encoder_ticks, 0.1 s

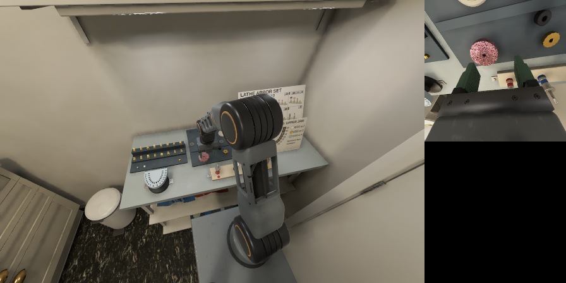R joints -9 23 115 -1 43 9, 464 60 66, 0 -1 -100, 0 -100 1, 67. Torso joints 488. Base. Camera 17 148 664, 65 -16 -75, -24 -97 0
1950,2305,3354,2041,2534,2151,67,488,0,0,2048

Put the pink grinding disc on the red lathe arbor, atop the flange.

1921,2344,3325,2046,2522,2176,67,488,0,0,2048
